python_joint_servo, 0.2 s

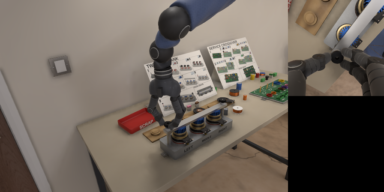R joints 128 1 -120 96 -58 35 -18, 719 155 1002, 0 0 -100, -92 -38 1, 19, tips 0 -21 176, 15 20 177, -15 20 177. Torso joints 581. Base. Camera 296 594 1382, 71 -58 -40, -66 -74 -11
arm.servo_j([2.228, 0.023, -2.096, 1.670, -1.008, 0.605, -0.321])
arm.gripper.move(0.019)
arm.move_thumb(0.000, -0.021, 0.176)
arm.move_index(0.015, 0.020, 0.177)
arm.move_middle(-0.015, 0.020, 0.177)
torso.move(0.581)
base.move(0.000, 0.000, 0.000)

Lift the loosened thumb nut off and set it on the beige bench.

arm.servo_j([2.273, -0.001, -2.158, 1.684, -0.919, 0.634, -0.717])
arm.gripper.move(0.004)
arm.move_thumb(0.000, -0.010, 0.172)
arm.move_index(0.015, 0.011, 0.174)
arm.move_middle(-0.015, 0.011, 0.174)
